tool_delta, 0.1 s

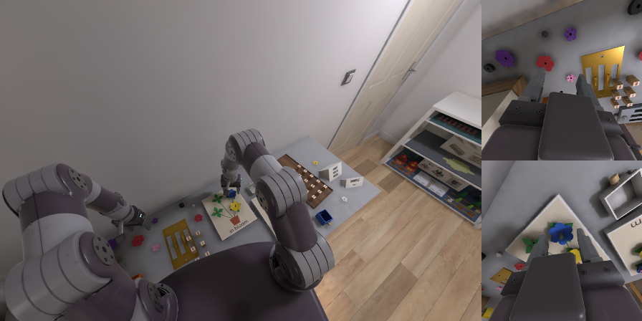R -47 808 468, 0 100 -1, 100 0 1, 58. L -436 758 261, -1 100 0, 100 1 9, 63. Base. Head -17 50. Camera 872, 0 77 64, 100 0 0

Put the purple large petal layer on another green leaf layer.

R494520468 L501487501500500483500 B500500500 E501500
